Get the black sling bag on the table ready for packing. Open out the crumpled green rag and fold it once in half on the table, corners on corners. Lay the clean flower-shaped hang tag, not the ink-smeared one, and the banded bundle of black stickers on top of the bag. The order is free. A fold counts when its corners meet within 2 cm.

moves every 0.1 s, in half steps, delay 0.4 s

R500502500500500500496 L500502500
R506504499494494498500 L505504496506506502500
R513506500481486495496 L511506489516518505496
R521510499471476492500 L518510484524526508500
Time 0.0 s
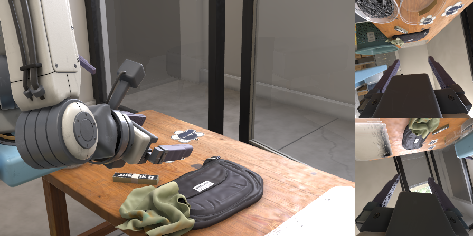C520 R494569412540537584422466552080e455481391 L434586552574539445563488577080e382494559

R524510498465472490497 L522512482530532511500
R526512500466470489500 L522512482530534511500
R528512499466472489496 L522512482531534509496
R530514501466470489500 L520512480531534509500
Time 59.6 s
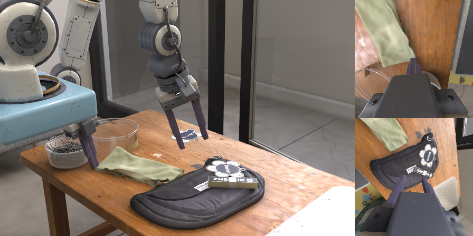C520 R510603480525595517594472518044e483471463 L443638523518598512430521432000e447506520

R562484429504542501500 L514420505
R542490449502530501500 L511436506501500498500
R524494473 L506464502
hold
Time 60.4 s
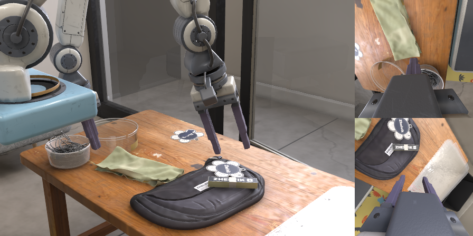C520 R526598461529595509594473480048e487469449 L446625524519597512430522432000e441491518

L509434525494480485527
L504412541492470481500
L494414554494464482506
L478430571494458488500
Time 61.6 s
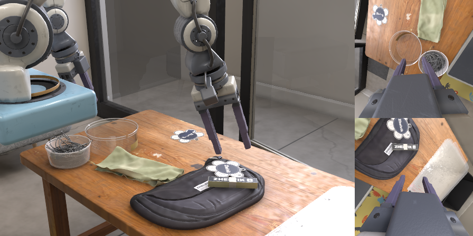C520 R526598461529595509594473480048e487469449 L437603549524595518473524407044e416470533

L479492537
L492500514
hold
hold
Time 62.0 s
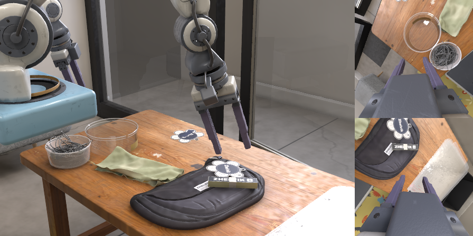C520 R526598461529595509594473480048e487469449 L428599565520595523498524403050e405468538

L500502500
hold
hold
hold
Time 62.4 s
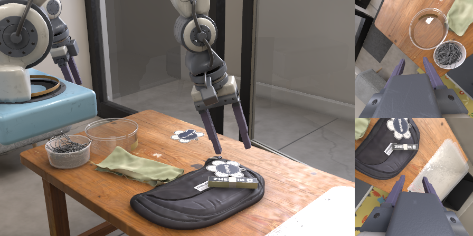C520 R526598461529595508594473480048e487469449 L427599567519595523500524403050e405467539

hold
hold
hold
hold
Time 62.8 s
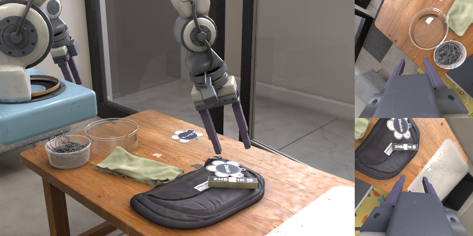C520 R526598461529595508594473480048e487469449 L427599567519595524500524403050e405467539

hold
hold
hold
hold
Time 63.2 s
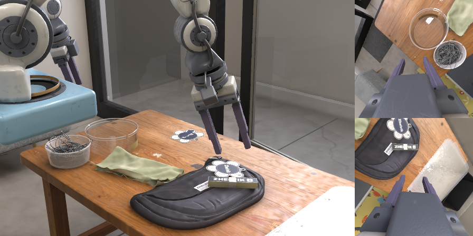C520 R526598461529595508594473480048e487469449 L427599567519595524500524403050e405467539

done
